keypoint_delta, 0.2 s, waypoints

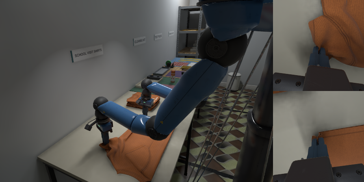R 39 583 1002, -6 100 3, 90 7 -44, 3. L -187 582 731, 0 100 0, 58 0 -81, 4. Base. Camera 619, -1 37 93, 100 3 0

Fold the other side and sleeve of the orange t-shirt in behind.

R499500500498501501506501497 L498502501499501503504501496 B500500500
